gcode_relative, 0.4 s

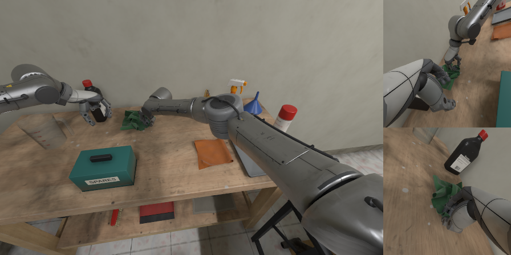R 808 130 174, 10 -4 -99, 58 81 3, 6, tips 18 44 131, 25 65 134, 7 66 133, -11 44 63. L 683 294 333, 0 0 -100, -77 64 0, 50, tips 13 -18 134, 25 -84 135, 7 -84 136, -11 -44 72. Base. Head -8 42. Camera 140 -9 735, 73 -10 -67, -14 -99 0

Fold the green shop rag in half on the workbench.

T1 G91 G1 X0.0 Y0.0 Z0.0 A0.0 B0.0 C0.0 S0.1
T1 M100 (thumb) 0.9 4.1 -0.6
T1 M100 (index) -0.8 -4.5 0.0
T1 M100 (middle) 0.5 -4.7 -0.5
T1 M100 (ring) 0.0 2.4 -2.9
T2 G91 G1 X0.0 Y0.0 Z0.0 A0.0 B0.0 C0.0 S50.1
